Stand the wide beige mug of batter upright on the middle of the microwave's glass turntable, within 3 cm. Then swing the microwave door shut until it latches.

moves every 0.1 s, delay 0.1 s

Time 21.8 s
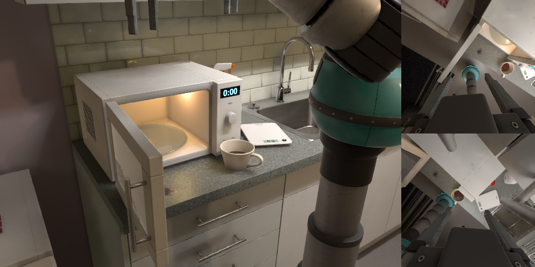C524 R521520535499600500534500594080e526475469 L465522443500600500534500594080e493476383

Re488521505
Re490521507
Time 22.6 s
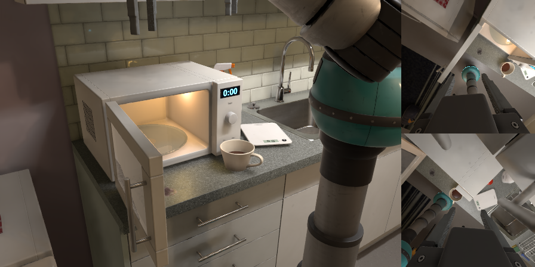C524 R523521539505600505534494594060e519488473 L464523442499600500535500594056e493475381

R528512533516498479500e492520498 L498510492501503502460
R533511537518498474500e489534501 L497511491501503502460
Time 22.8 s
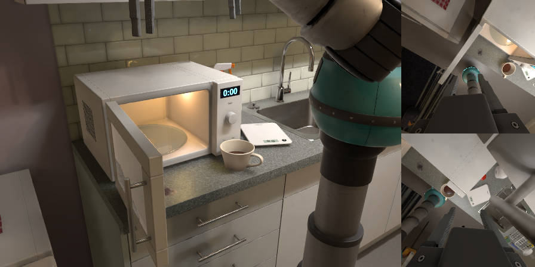C524 R528524545518597515531480593060e518492472 L464525440497600501536500593038e492476378

R536507536518496472500e489543502 L497511491501502502466
R536502533517495470500 L497511491501502503500
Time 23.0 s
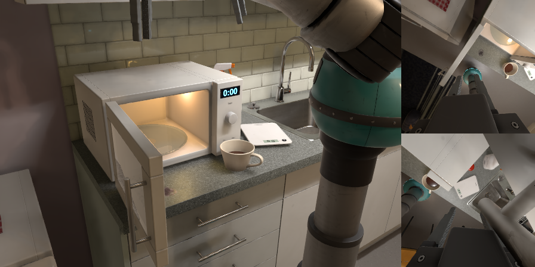C524 R536526553536589529524461589060e515501473 L464527438495600502538500592020e491476375

R533498530515495469500 L497511492501503503500
R530493526514494468500 L497511492501503502500
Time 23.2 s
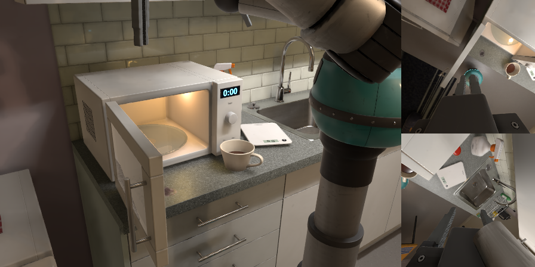C524 R544526560554574540510447584060e514511473 L463530437493600503540500592002e491477371

R526490520512493467500 L497512490501502502500
R521490516510492467500 L497511490
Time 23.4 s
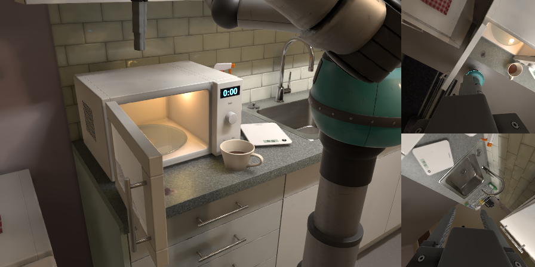C524 R552524566570549551487438577060e514521473 L462533434491600504542500591000e490478368

R516489513509492467500 L497511491501502501500
R512489510508493467500 L497511492501502501500
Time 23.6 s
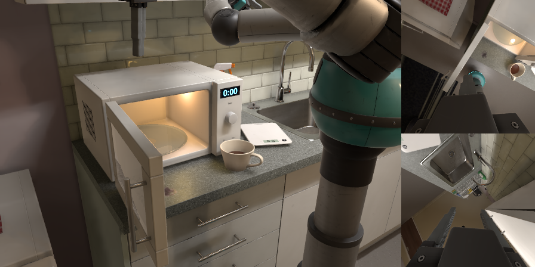C524 R555522569575533557472438573060e515531472 L462535432491599505542500591000e489479366

R507490506506493466500 L498511491501502502500
R503492503504493466500 L498511491
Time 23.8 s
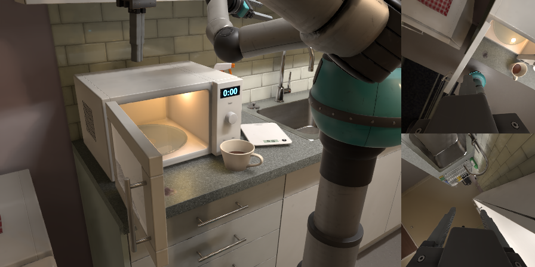C524 R557519570578510562453444568060e518542470 L461537431490599505544500590000e489480363

R500495500503493466500 L498512491500501501500
R497497497503494465500 L497512491500501501500
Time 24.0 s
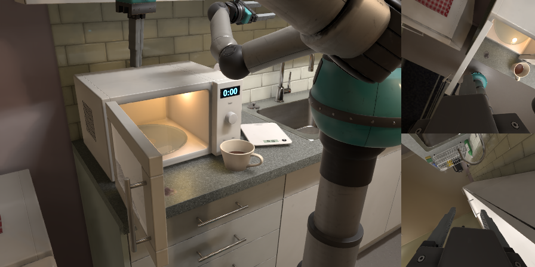C524 R557517571574488566436457564060e523553468 L461540429489599506545500589000e488481361

R495499494502495465500 L497512491501501501500e500501490
R494502492501495466500 L498512492501501501500e500501491
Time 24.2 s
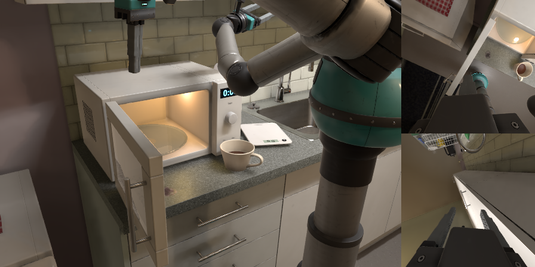C524 R556517570565468569424475560060e530563465 L460543427488599506546500589000e488481358

R492505489500495466500 L498511492500501501500
R490509486500496465500 L498512491500501501500
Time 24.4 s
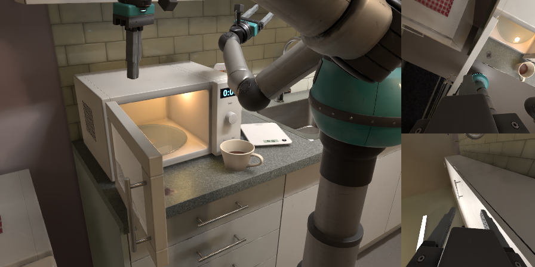C524 R554517568552453571418495557060e538572462 L460545425487599507546500589000e488482357

R489511484500496465500 L498512491501501501500
R489512481500496465500 L498512491
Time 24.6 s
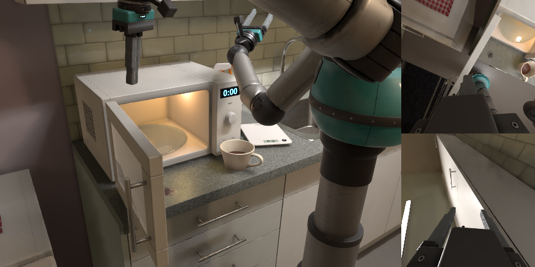C524 R551520564531439573419523553060e549580458 L459549422486599507547500588000e488483354

R489514478501496465500 L498511492500501501500
R488516476501496466500 L498512492500501501500
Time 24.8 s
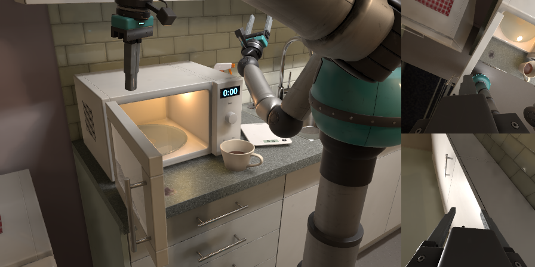C524 R549522560516434574424539552060e562585454 L459551421486599508547500588000e487484352

R487519474501496466500 L498512492
R485520472502496465500 L498512491501501501500
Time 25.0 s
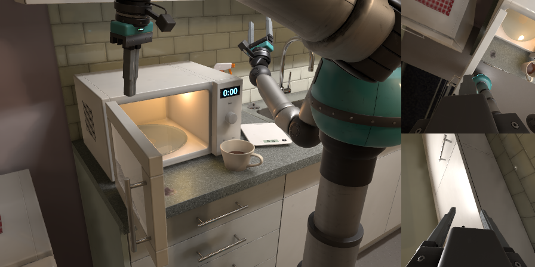C524 R546526555497432573435557550060e576588449 L458553419485599508548500588000e487486351

R484522469503495465500 L498512491
R484525467502494466500 L498512492
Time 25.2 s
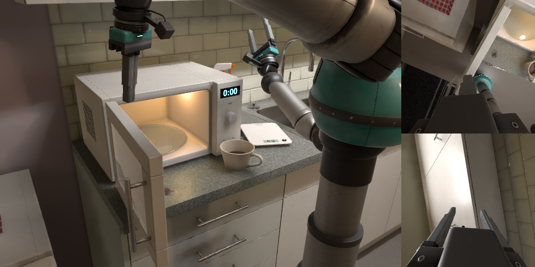C524 R543530548476435572451572549060e590588446 L458556417485598509549500587000e487487348

R483530465502493466500 L498512492
R483533463503493466500 L498512491500501501500
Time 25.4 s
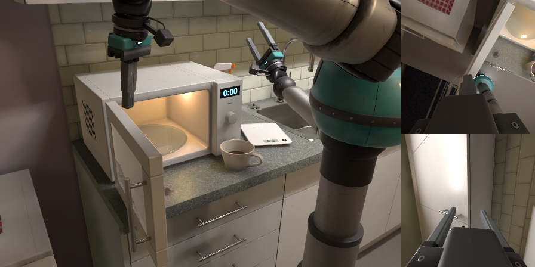C524 R539536541457442570468582548060e604585443 L457558416485598509549500587000e487489347

R484537462503492467500 L498512492
R485541462503492467500 L498512492
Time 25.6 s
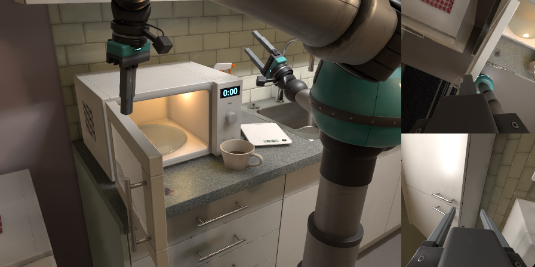C524 R535544532440454566487586549060e617580441 L457561414484598509549500587000e487490345

R488544464503493468500 L498512492
R491547465503493469500 L498512491501501501500
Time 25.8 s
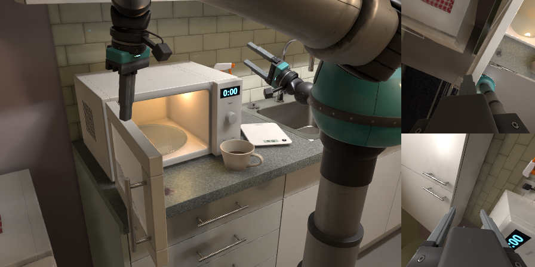C524 R532556522424474560511585551060e626574440 L456564411484598509550500587000e487491344

R494550467504493469500 L498512491
R497552469506493470500 L498512492
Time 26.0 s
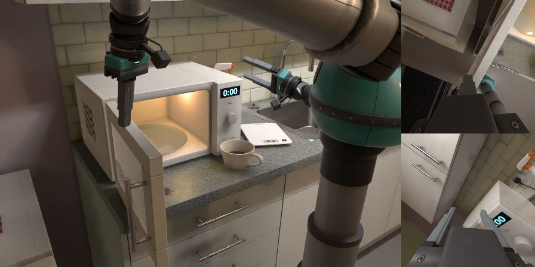C524 R530564516419486556523581553060e633568440 L456567410483598510550500586000e487493342

R501555473507494470500 L498512492
R504556476508495471500 L498512492e501502495
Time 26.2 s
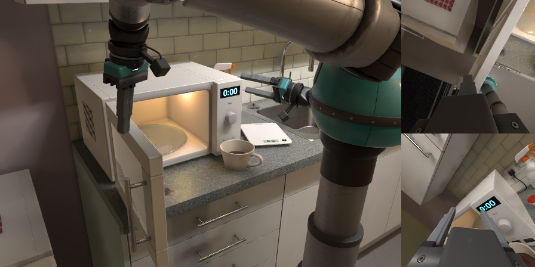C524 R530576510415502552538571559060e637564440 L456569408483598510550500586000e487494340

R508556478509495471500 L499512492500501500500
R512556482511494470500 L498512492500501501500
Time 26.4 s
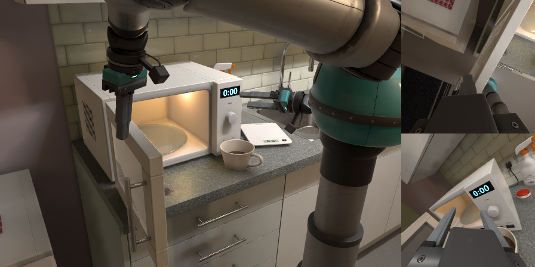C524 R532588505415518550550557565060e639562440 L455572406483598510550500586000e487495339

R515554486512493471500 L498513492
R516550489513493472500e504498507 L499512492
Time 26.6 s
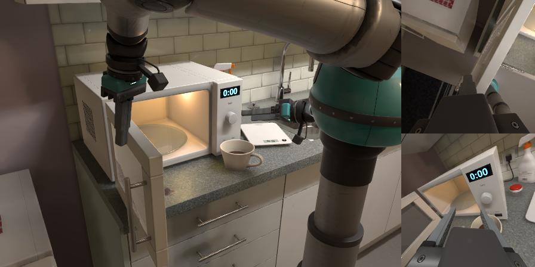C524 R536603500420535548559534573060e640561440 L455575404483598510551500586000e487496338

R515542493512494476500e502500507 L499510492
R513532497510495481500 L499508493501500500500
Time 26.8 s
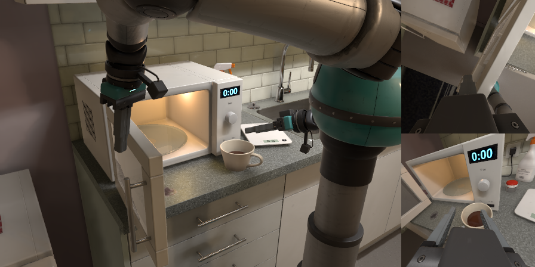C524 R538611499424543548560519578060e640561442 L455577403483598510551500586000e488497337

R509521499507496487500 L499506496
R506513500505498492500 L499504498
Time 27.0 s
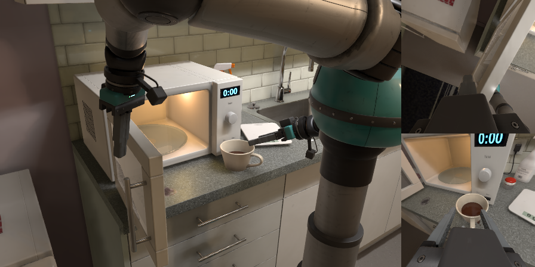C524 R541617499428549549559506581060e640561442 L455579401483598511551500586000e488498335

R503506500502499496500
R501502499
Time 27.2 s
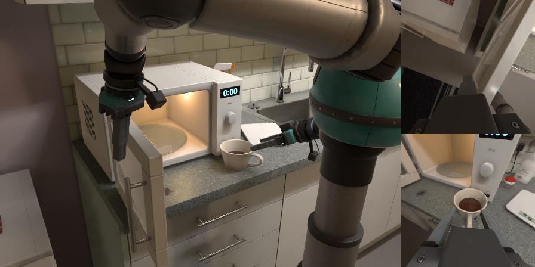C524 R542619499430551550558500582060e640561442 L454579401483598511551500586000e488499335

L500500500
hold
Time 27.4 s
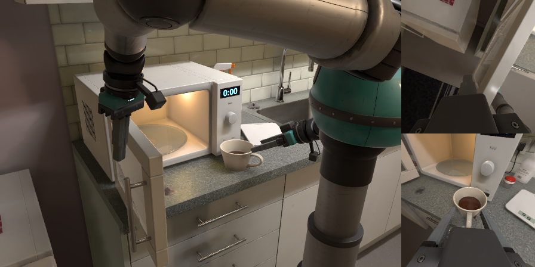C524 R542620498430552549558500582060e640561443 L454579401483598511551500586000e488499335

R500500500500500500488
R500503501
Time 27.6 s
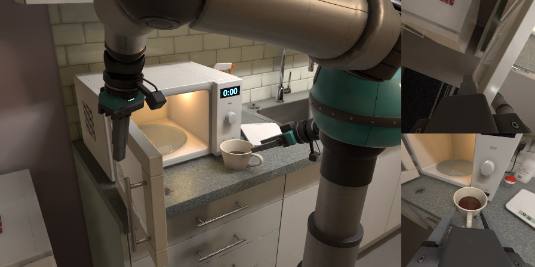C524 R542620498430552549558500582051e640561443 L454579401483598511551500586000e488499335

R500508501
R500514502
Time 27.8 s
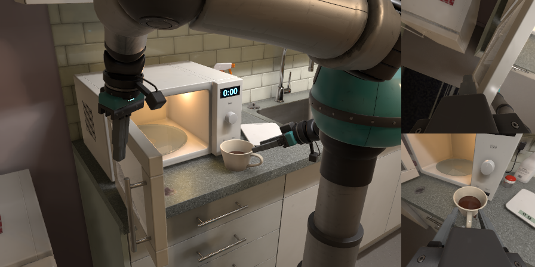C524 R542621499430552549558500582048e640562442 L454579401483598511551500586000e488499335

R500519503
R499522504
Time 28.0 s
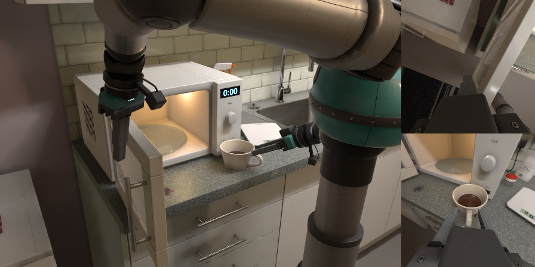C524 R542625499430552549558500582048e638564442 L454579401483598511551500586000e488499335

R498523504500500500486
R496519504
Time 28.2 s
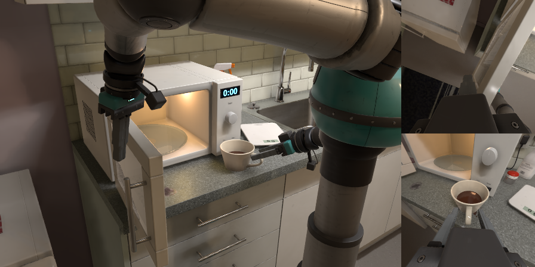C524 R542630500430551549558500582045e635566441 L454579401483598511551500586000e488499335

R494514505
R494510506
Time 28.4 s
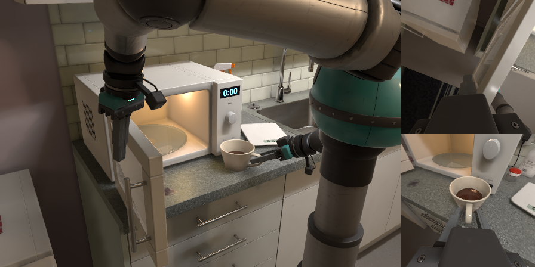C524 R541633501430551550558500582034e633569441 L454579401483598511551500586000e488499335

R494507505
R495504503
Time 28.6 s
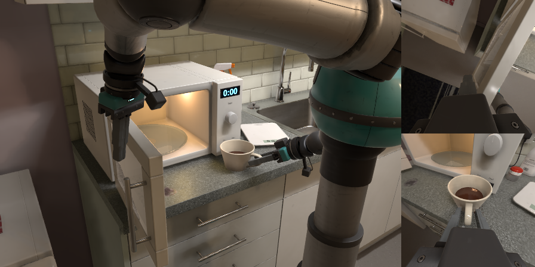C524 R539635503430551550558500582034e631570443 L454579401483598511551500586000e488499335

R497502502
hold
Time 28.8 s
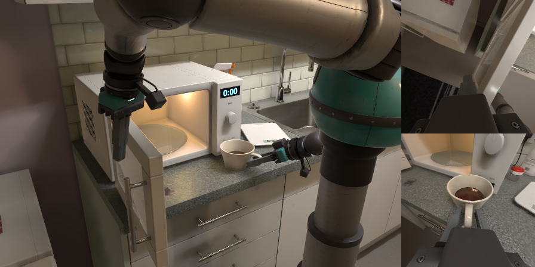C524 R539635503430552550558500582034e631571443 L454579401483598511551500586000e488499335

hold
R500500500500500500466
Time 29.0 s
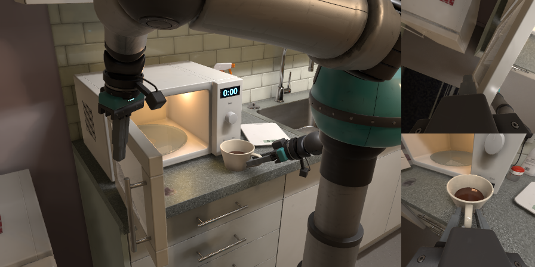C524 R539636503430552550558500582034e631571443 L454579401483598511551500586000e488499335

hold
hold
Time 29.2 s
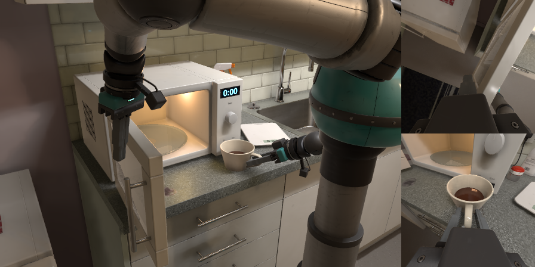C524 R539636503430552550558500582019e631571443 L454579401483598511551500586000e488499335

hold
hold
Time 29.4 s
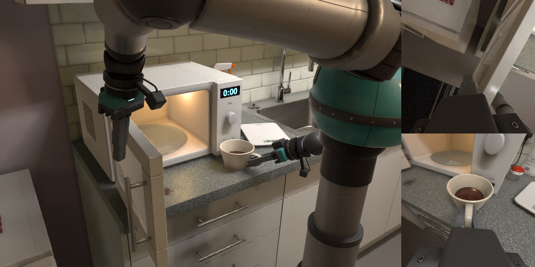C524 R539636503430552550558500582014e631571443 L454579401483598511551500586000e488499335

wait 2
R500498499
R501494499
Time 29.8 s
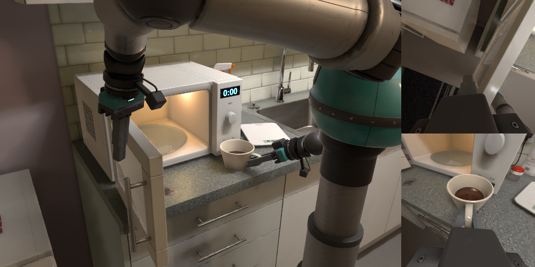C524 R539636503430552550558500582014e631571443 L454579401483598511551500586000e488499335

R501489499
R501485500
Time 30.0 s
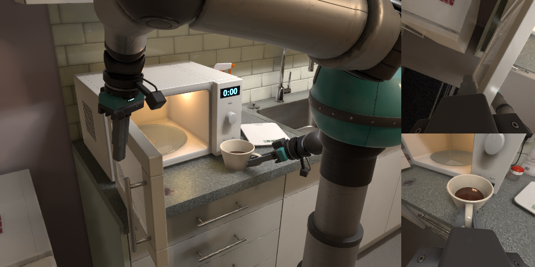C524 R539634503431553549558500581014e632569444 L454580401483598511551500586000e488499335

R501485499
R501486499
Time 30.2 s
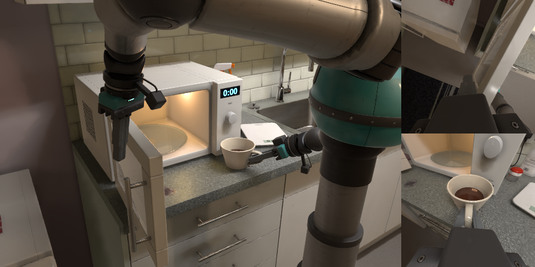C524 R539632503431553549558500582014e634568445 L454579401483598511551500586000e488499335

R501490499
hold
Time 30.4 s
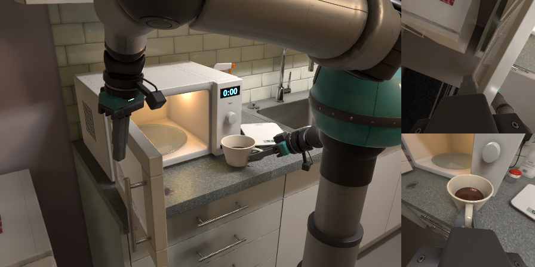C524 R540629502431553549558500582014e635567445 L454579401483598511551500586000e488499335

hold
R499498500
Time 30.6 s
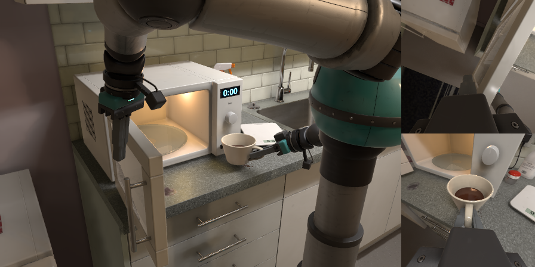C524 R540629502431553549558500582014e635567445 L454579401483598511551500586000e488499335

R499496497501500502500
R499494493
R499491487502500502500
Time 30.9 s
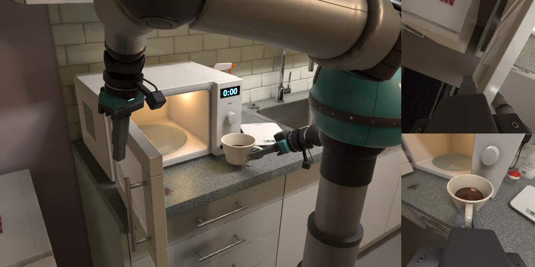C524 R539628502430552549558500582014e635567444 L454579401483598511551500586000e488499335

R496488482
R490485477
